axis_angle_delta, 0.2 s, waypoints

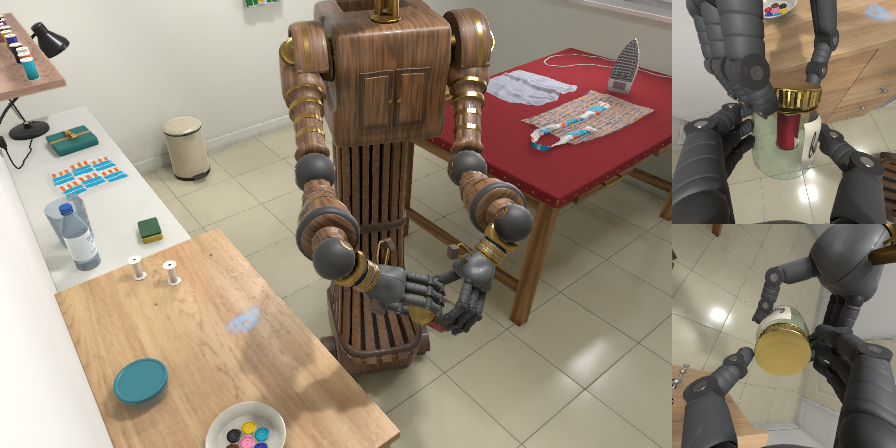R 737 -91 139, 0 74 -67, 50 58 64, 71, tips 0 -45 145, 23 43 146, 0 43 146, -23 43 146. L 735 -47 109, 28 -68 -68, -96 -19 -20, 67, tips 0 44 145, 23 -37 147, 0 -40 146, -23 -40 146. Camera 1424 -361 895, -79 12 -60, 17 98 -3

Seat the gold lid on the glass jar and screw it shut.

right position: 0.2 -0.2 0.0; rotation: -0.17 -0.73 -0.67 0.1; gripper: 7.0; thumb: 0.0 0.0 0.0; middle: 0.0 0.0 0.0; ring: 0.0 0.0 0.0
left position: 0.0 0.0 0.0; rotation: 0.01 -0.06 -1.00 0.1; gripper: 5.2; thumb: 0.0 -3.3 -0.7; index: 0.0 1.9 -0.4; middle: 0.0 2.0 -0.3; ring: 0.0 1.9 -0.4
